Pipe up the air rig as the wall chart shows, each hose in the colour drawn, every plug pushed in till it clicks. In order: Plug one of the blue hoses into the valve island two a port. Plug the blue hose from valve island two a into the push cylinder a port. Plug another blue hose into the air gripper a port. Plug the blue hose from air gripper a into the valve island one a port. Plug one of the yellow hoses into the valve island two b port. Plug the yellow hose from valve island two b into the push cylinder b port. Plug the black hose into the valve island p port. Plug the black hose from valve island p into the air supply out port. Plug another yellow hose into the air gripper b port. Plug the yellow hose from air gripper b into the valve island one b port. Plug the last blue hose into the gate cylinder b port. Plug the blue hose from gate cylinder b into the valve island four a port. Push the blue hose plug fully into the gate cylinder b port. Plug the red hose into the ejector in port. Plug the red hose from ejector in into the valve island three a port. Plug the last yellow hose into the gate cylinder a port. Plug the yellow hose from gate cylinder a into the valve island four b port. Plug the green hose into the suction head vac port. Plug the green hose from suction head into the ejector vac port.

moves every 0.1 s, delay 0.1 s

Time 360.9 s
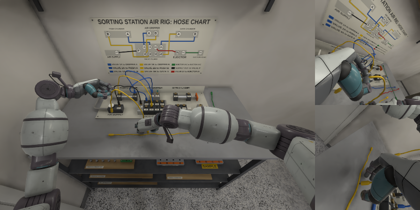C545 R486660354500590543400499501040t521528653i534588654m509588654e621606301 L442606370592534482487483402000t523453634i528435636m509444578e396648258 E500545

R500501500t500504500i500496500m500496500
R500501500i500496500m500496500
Rt500503500i500496500m500496500
Rt500504500i500496500m500496500
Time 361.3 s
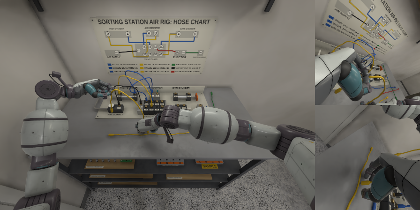C545 R486661354500590543400499501030t522532653i534583654m509583654e621606301 L442606370592534482487483402000t523453634i528435636m509444578e396648258 E500545

Ri500496500m500496500
Rt500504500i500496500m500496500
Rt500504500i500496500m500496500
Rt500504500i500496500m500496500
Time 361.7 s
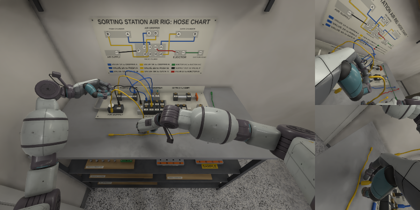C545 R486661354500590543400499501021t522537653i534578654m509578654e621606301 L442606370592534482487483402000t523453634i528435636m509444578e396648258 E500545

Rt500504500i500496500m500496500
Rt499504500i500496500m500496500
Rt499504500i500495500m500496500
Rt500504500i500495500m500496500
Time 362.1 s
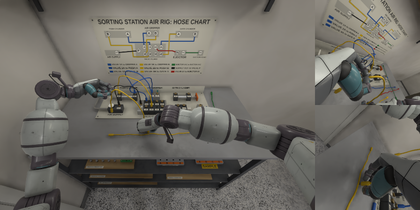C545 R486661354500590543400499501012t521541653i534573655m509574654e621606301 L442606370592534482487483402000t523453634i528435636m509444578e396648258 E500545

Rt500504500i500495500m500496500
Rt500499500i500501500m500495500
Rm500495500
Rm500495500
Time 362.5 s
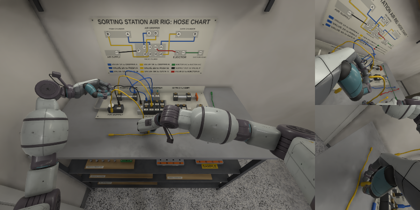C545 R486661354500590543400499501008t521542654i534572655m509569654e621606301 L442606370592534482487483402000t523453634i528435636m509444578e396648258 E500545

Rt501510498i499494499m500499499
Rt502516496i499491498m499497498
Rt501512497i499492498m500499498
Rt502511497i498490497m500497498
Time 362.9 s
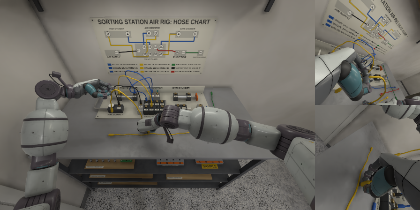C545 R486661354500590543400499501002t520546653i535572655m509565653e621606301 L442606370592534482487483402000t523453634i528435636m509444578e396648258 E500545

Rt503511496i497489496
Rt504513496i497488496m500497499
Rt504514495i497488495
Rt504515495i497487495
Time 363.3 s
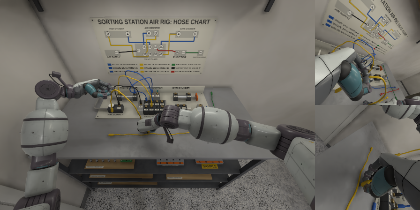C545 R486661354500590543400499501000t520547652i534572655m509563652e621606301 L442606370592534482487483402000t523453634i528435636m509444578e396648258 E500545

Rt504516495i497486495m499497499
Rt505516495
Ri497485495
Rt505517494m500497498
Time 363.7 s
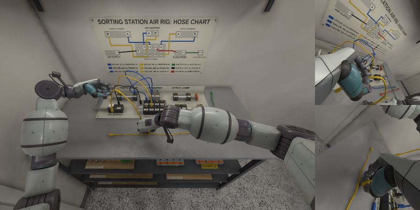C545 R486661354500590543400499501000t520548652i534572656m508562652e621606301 L442606370592534482487483402000t523453634i528435636m509444578e396648258 E500545

R500499500i497484494 L501500501
R502489503t506518494 L507500509503502498500
R505475506i497483494 L515500521506505496500
R508462511t506519494m499496498 L522501532509507493500
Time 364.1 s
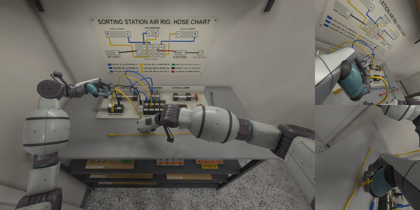C545 R486657355500590544400499501000t519548652i535571656m508562652e621605302 L444606372593533481485486402000t523453634i528435636m509444578e397648260 E500545

R511457514t507520493i496483493m499495498 L527502539511508492500
R514457521499500501500i495483493 L530502541512508492500
R518461529499501502500t505522492i495485495m500495498 L530500541512508492500e535491540
R523473538498501503500 L527500537511507492500
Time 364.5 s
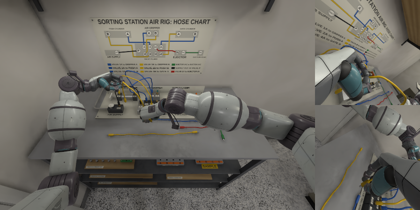C545 R491640361499590543400498501000t519548652i535571656m508561652e625596304 L455606388593526474472503404000t523453634i528435636m509444578e408646273 E500545

R526485544496500505500 L524500532510506493500
R528495547495500506500i496483494m500494497 L519501525508505495500
R529496548496500507500e508489499 L514500520506504496500
R528497548497501506500 L508499512
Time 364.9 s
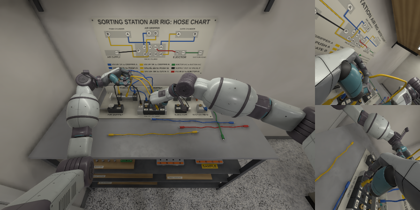C545 R501635379493592538400492502000t519549652i534572656m509561652e629588305 L464606400592521468464519408000t524453634i528435636m509444578e419642288 E500545

R528497548497501506500
R526498548496501506500 L500500500
R525498548496500506500
R515503550497500505500
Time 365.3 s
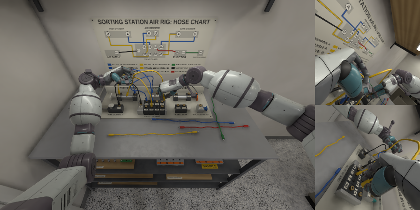C545 R512633399485593533402483504000t519549652i534572656m509561652e629587306 L465606402592520468464520409000t524453634i528435636m509444578e421640291 E500545

R504507552499501503500e470505521
R488511549500501501500e462504526
R478512544e457504527
R473514536e457505525
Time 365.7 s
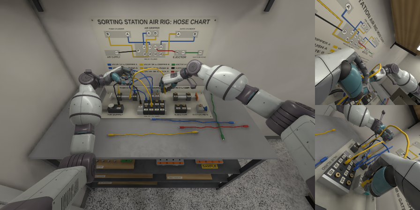C545 R512636419480593531403478504000t519549652i534572656m509561652e617589313 L465606402592521468464520409000t524453634i528435636m509444578e421640291 E500545

R476511530e461503520
R481508523e469501515
R486506517e475500511
R492505510e486500507
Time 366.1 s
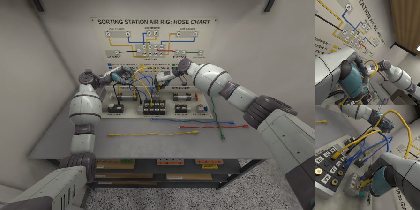C545 R503641431481593531402478504000t519549652i534572656m509561652e601591322 L465606402593520468464520409000t524453634i528435636m509444578e421640291 E500545

R496501504
hold
R500500499500500500500
hold
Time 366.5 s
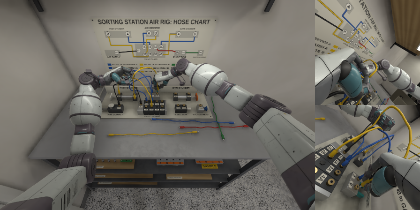C545 R502642433481593531402479504000t519549652i534572656m509561652e597591324 L465606402593520468464520409000t524453634i528435636m509444578e421640291 E500545

hold
hold
hold
hold
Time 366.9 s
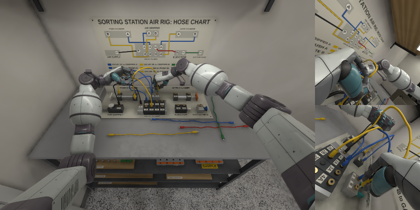C545 R502642433481593531402479504000t519549652i534572656m509561652e597591324 L465606402593520468464520409000t524453634i528435636m509444578e421640291 E500545

R500500500500500501500
R501502500500500504500
R503505499501500507500
R504507498502500509500
R504507498502500509500
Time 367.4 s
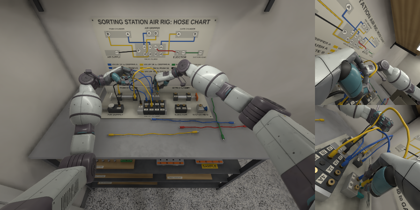C545 R502642433476592532404474504000t519549652i534572656m509561652e598594322 L465606402593520468464520409000t524453634i528435636m509444578e421640291 E500545

R504505499501500509500
R501504500
R498504501
R497501502
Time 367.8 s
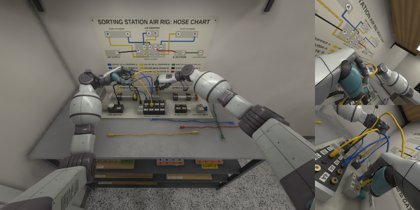C545 R503645432466588533407463504000t519549652i534572656m509561652e599600319 L465606402593520468464520409000t524453634i528435636m509444578e421640291 E500545

R498502502
R498502502
R498502502
R497502502
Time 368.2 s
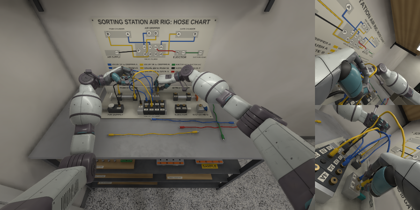C545 R502645433466588533407463503000t519549652i534572656m509561652e597600319 L465606402593520468464520409000t524453634i528435636m509444578e421640291 E500545

R497502502
R497502502
R498501502
R498502502
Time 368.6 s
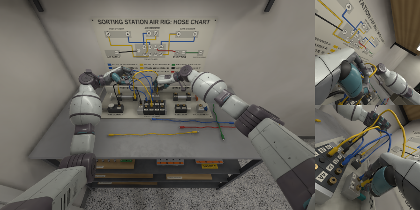C545 R501646434466588533407463503000t519549652i534572656m509561652e595601320 L465606402593520468464520409000t524453634i528435636m509444578e421640291 E500545

R499502502
R498503502
R500500500
hold
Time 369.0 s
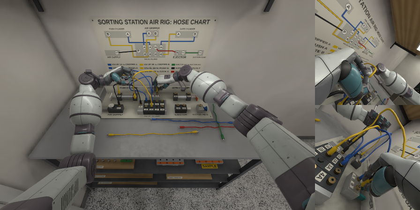C545 R500646435466588533407463504000t519549652i534572656m509561652e594601320 L465606402593520468464520409000t524453634i528435636m509444578e421640291 E500545

hold
hold
hold
hold
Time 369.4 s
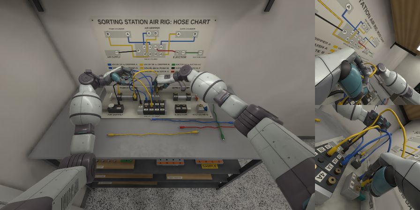C545 R500646434466588533407463503000t519549652i534572656m509561652e595601320 L465606402593520468464520409000t524453634i528435636m509444578e421640291 E500545

R499502501
R498503502
hold
R498504501
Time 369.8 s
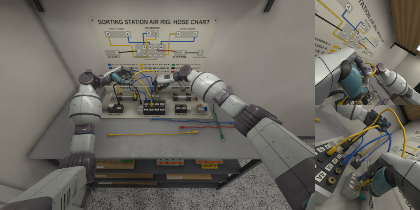C545 R500646435466588533407463504000t519549652i534572656m509561652e594601320 L465606402593520468464520409000t524453634i528435636m509444578e421640291 E500545

R499506500
R500508500
R500508500
hold
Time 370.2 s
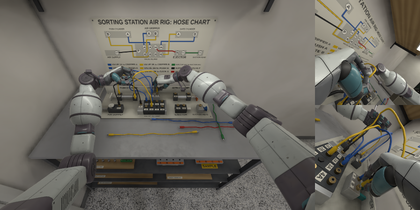C545 R500647435466588533407463504000t519549652i534572656m509561652e594601320 L465606402593520468464520409000t524453634i528435636m509444578e421640291 E500545

hold
hold
hold
R500505499505500503500t506526490i496481493m499492496
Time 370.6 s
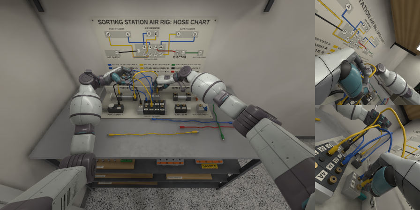C545 R500647435466588533407463504000t519549652i534572656m509561652e594601320 L465606402593520468464520409000t524453634i528435636m509444578e421640291 E500545

R501506497509500506500t506529488i496479492m498491495
R502507495511500508500
R502506496511500508500t506529488m499490495
R502507498
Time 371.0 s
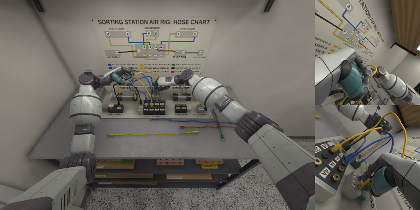C545 R501648434461582541410457500000t518550652i536571656m507561652e597607315 L465606402593520468464520409000t524453634i528435636m509444578e421640291 E500545

R501509500502500503500
R500511501499500502500
R500513501498500502500t506530488i493479492
R500516502498499501500
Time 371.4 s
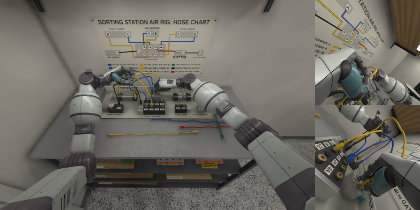C545 R501648434456577546412452498000t519550652i537571656m510561652e597612313 L465606402593520468464520409000t524453634i528435636m509444578e421640291 E500545

R500517502498499501500
R499517502
R498517502
R497517502499500499500
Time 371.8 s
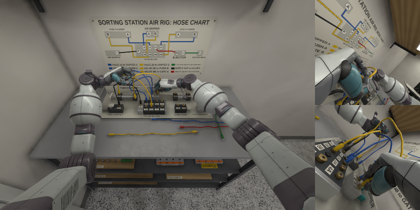C545 R502649434454577544414449498000t519551652i535573657m510562653e595613313 L465606403593520468464520409000t524453634i528435636m509444578e421640292 E500545

hold
hold
R498517502499500501500
R499518502499500503500
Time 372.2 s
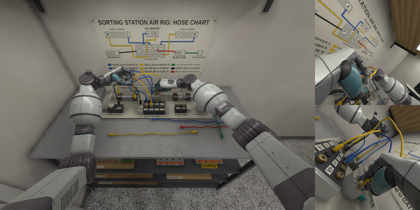C545 R502649434454577544414449498000t519551652i535573657m510562653e595613313 L465606402593520468464520409000t524453634i528435636m509444578e421640292 E500545

R500518502499500504500
R500518502499499503500
R499518502499499502500
R499517501499500501500
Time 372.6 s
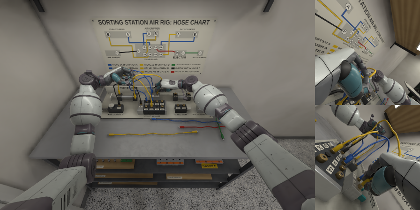C545 R502649434449574543417444498000t519551652i535574657m511563653e594615312 L465606402593520468464520409000t524453634i528435636m509444578e421640292 E500545

R498517501
hold
R498517501
hold
Rt506530486i495475490m497487493
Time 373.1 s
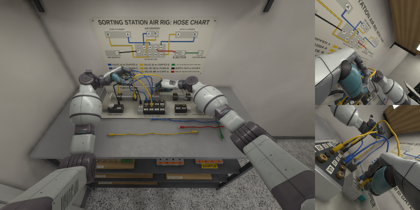C545 R502649434448573543418443499000t519551652i535574657m511563653e594616312 L465606402593521468464520409000t524453634i528435636m509444578e421640292 E500545

R498518501i494474490
R498519501t506531486
R499520500
hold
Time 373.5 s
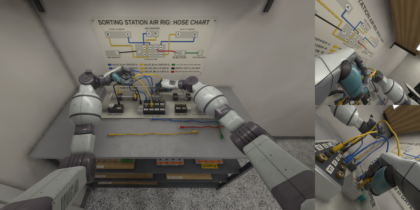C545 R503649434448573543418443499000t520552652i535574657m511563653e593616312 L465606402593521468464520409000t524453634i528435636m509444578e421640292 E500545

R498521501
R498521501
hold
R498521501
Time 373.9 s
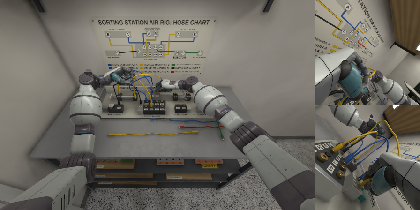C545 R503649434447573543418442498000t520552652i534575657m511563652e593616312 L465606402593521468464520409000t524453634i528435636m509444578e421640292 E500545

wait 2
R497520502498500497500
R497520503496500495500e498493507
R496520503495499493500
R496519503495499493500
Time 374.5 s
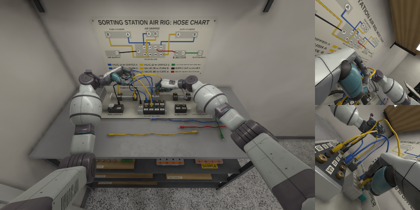C545 R502649434450576541417445500000t520552652i534575657m510563652e594614313 L465606402593521468464520409000t524453634i528435636m509444578e421640292 E500545

R496519503495500494500
R496519503495500494500
hold
hold
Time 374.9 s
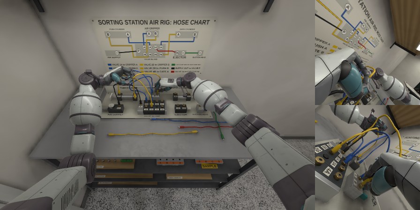C545 R502650435455581537413451502000t519552652i533575657m511563653e594609316 L465606402593521468464520409000t524453634i528435636m509444578e421640292 E500545

R498515501499500499500
hold
hold
hold
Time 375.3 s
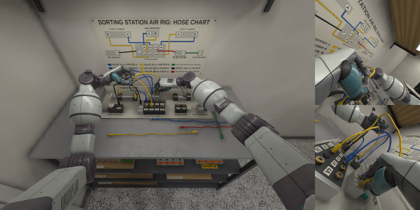C545 R502650434456582536413451503000t519552652i533575657m511563653e594609316 L465605402593521468464521409000t524453634i528435636m509444578e421640292 E500545

hold
hold
R499509501t506530486i496474490 L500503500
R499503501t505520492i498482494m497493496 L500504498
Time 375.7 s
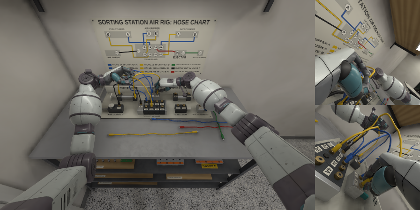C545 R502650434456582536413452503000t520552652i534575657m511563653e594609316 L465606402593521468464521409000t524453634i528435636m509444578e421640292 E500545

R499502501t503500498i499495496m498506500 L500504496
Rt502486501i499504497m499515501 L500503495
Rt502484501i499506498m500517502 L500503493
Rt502484502i499506499m500516502 L499505492
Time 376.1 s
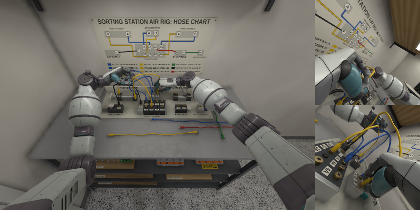C545 R502650434456582536412452503009t521545652i534576655m509572653e594608315 L465606399593521468464521409000t524453634i528435636m509444578e421641289 E500545

Rt500493500m500510501 L500506492
Rt500499500i500501500m500506501 L500506493
Ri500499500 L500505493
R500501498m500501500 L500506492
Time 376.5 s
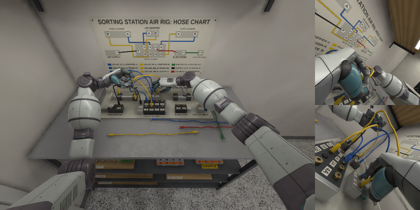C545 R502650434456582536412452503028t522535653i534581655m509585655e594608316 L465607397593521468464521409000t524453634i528435636m509444578e421643286 E500545

R498489495m500499500 L500506491
R497476491m500497500 L500505491
R495469479m500497500e525490493 L500504491
R497473466m500497499e534492487 L500505490
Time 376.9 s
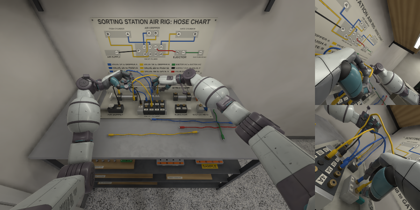C545 R501643432456582536412452503026t522535653i534580655m509583655e597607315 L465608393593521468464521409000t524453634i528435636m509444578e421645283 E500545

R512482460m500498499e541497479 L500506489
R529489461m500498500e544500473 L501505490
R540496465e544501470 L501505491
R541497467500498500500e540499470 L501504492
